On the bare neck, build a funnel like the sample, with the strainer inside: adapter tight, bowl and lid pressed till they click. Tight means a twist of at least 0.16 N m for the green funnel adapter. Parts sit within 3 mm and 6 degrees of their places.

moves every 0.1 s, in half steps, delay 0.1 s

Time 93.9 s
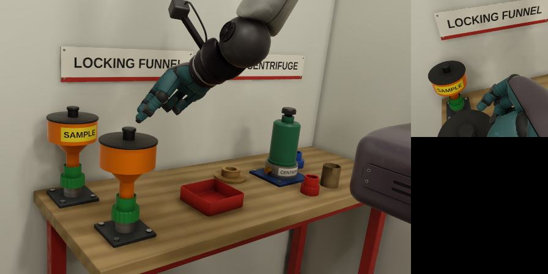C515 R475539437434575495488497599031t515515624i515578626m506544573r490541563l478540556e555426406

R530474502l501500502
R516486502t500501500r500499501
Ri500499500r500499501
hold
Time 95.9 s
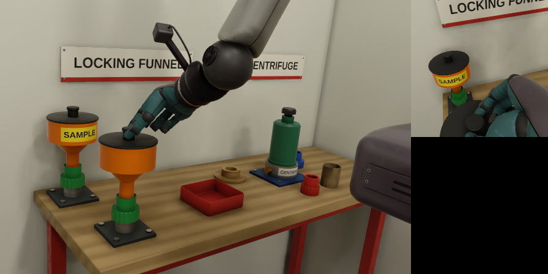C515 R469550436435575495489497599010t515529625i515565625m506544574r490540566l478539560e545434412

Rt500505499i500495499
Rt501514496i502488496m500500497r500500497l501500497
Rt501517495i502487495
Rt501516495i502486496m500500497r500500497
Rm500500497r500500497l501501497
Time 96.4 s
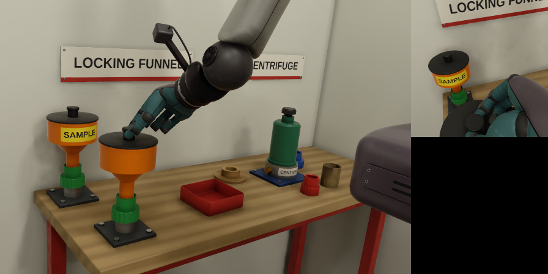C515 R469550437435575495489497599008t515530624i515563625m506544573r490540564l479539558e545434412

R503498500500500503500i502486496m500500497
R503498500499500504500m500500497r500500497
R503504500m500500497r500501497l500500498
R503508500
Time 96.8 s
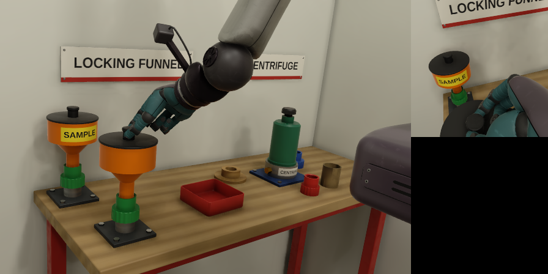C515 R469550437434575495489497599007t515531624i515563625m507544569r490540561l479540555e545435412

R503512500m500500497r500501497l500500498
R503516500t502518494i503483494m500500497l500501498
R503518500t502521492i504480492m500500497r500501498
R503522500t501525491i504477491m500501498
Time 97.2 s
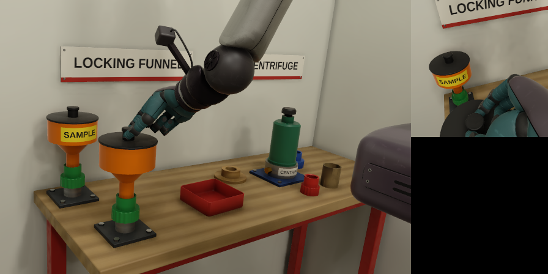C515 R469551437433574495489497599007t516531624i515562625m507544565r490541557l479540552e544436413

R503524500t501528489i504475489m500501498r500501499l500501499
R503528500t501531487i504472487r499501499
R504532498t501532486i506471486
R503536500r500501500
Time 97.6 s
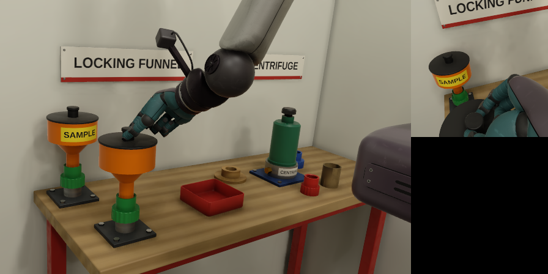C515 R469552437432573495489496599007t518531624i515561624m507545563r490542556l478542551e543437414

R503540500r500501500
R499502502500500500500
R500500500498500496500
hold
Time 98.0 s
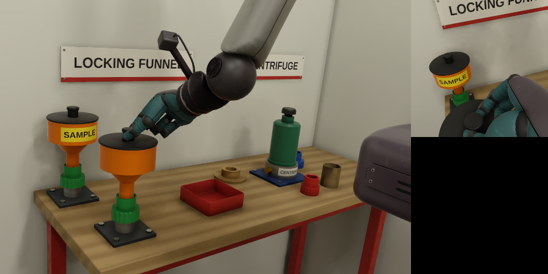C515 R469552437431573495488495599007t519531624i516561624m507545562r490543556l478542551e543437415

hold
hold
hold
R503498500497502498500
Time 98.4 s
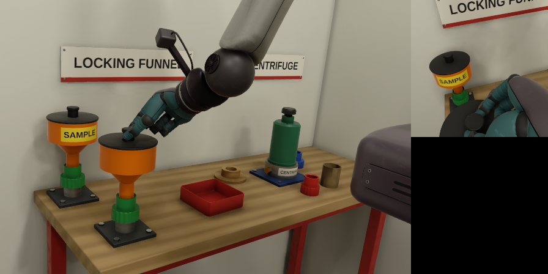C515 R469552437432573495488496599007t518531624i516561624m507545562r490543556l478542551e544436414

R503494500
R503494500
R503494500500500500500t503530488i505475489
Rt502522492i503482493r500501499
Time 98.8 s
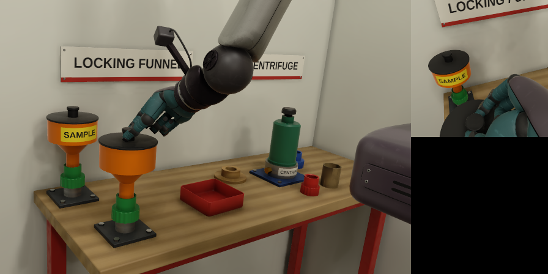C515 R469551437433574494489498599007t517531624i516561624m507545562r490543556l478542551e544436413

Rt502515496i502488497
hold
hold
Rt503516495i502487496
hold
R504496501
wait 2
Rt502508498i501493498
Rt499500500i500499500
Rt500498500i500502500
Rt500497500i500504500
Rt501491500i500511500m500500502r500499502l500499501
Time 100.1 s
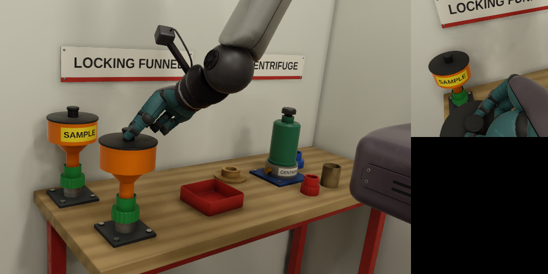C515 R469551437433574494489497599010t516528625i515562625m507545562r490544555l478542551e545435413

Rt500486499i500514500m500497504r500497504l501497503
Rt499490499i500510500m500498508r500497505l500499504
Rt499496500m500498508r500498507l500499503
Rm499500506l501500506
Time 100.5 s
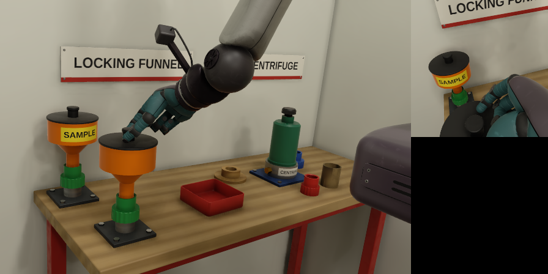C515 R469551437433574494489497599028t516516624i515576625m507543567r490541559l478540553e545435413

Rm499501504r500500504
Rr500500502
Rr500500502l500500501
hold
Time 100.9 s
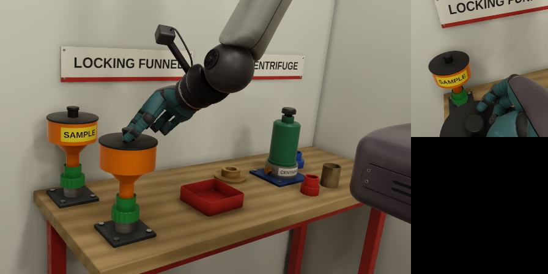C515 R469551437433574494489497599029t515516625i515577625m506543574r490540566l479539559e545435413

hold
hold
hold
R503500500
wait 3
R507484500
R514470500
R524448500
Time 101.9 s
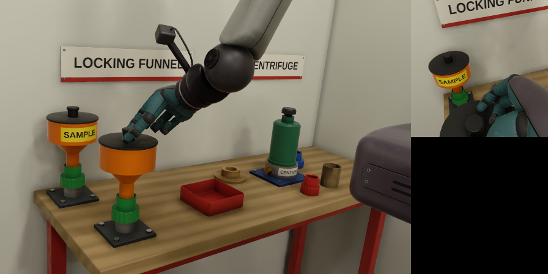C515 R469550437433574494489497599029t515516625i515577625m506543574r490540566l479539559e545435413

R533434501
R544424504
R551424504
R549436503
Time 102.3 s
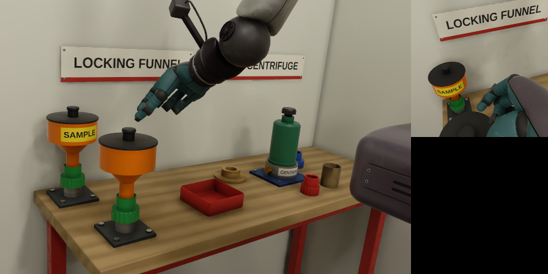C515 R475539437433574494489497599029t515516625i515577625m506543574r490540566l479539559e554427408

R542452503
R529472501
hold
hold
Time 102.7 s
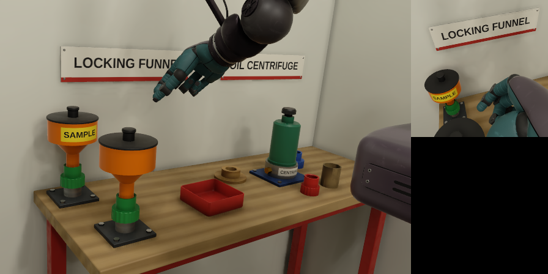C515 R481531438433574494489497599029t515516625i515577625m506543574r490540566l479539559e564420401

hold
hold
hold
hold
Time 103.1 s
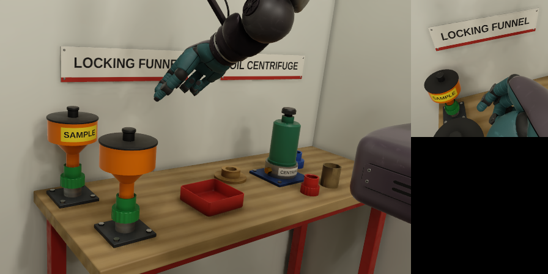C515 R482531438433574494489497599029t515516625i515577625m506543574r490540566l479539559e565420401

hold
hold
hold
hold
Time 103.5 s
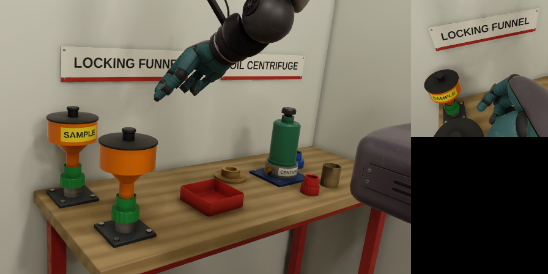C515 R482531438433574494489497599029t515516625i515577625m506543574r490540566l479539559e565420401

done
